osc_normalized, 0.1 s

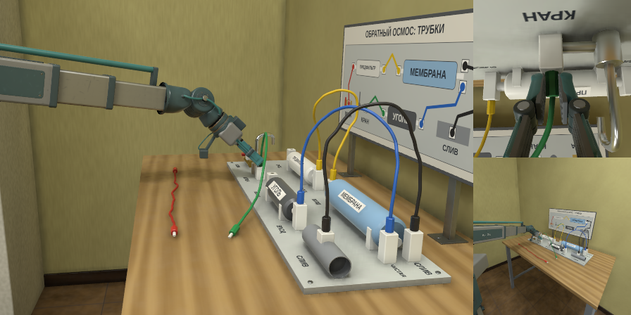R 755 -434 913, 49 -52 -70, 73 68 0, 13. Base. Camera -339 -1092 1209, 81 54 -22, 55 -83 1

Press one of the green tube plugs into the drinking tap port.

[0.000, 0.000, 0.000, 0.000, 0.000, 0.000, 0.50, 0.000, 0.000, 0.000]
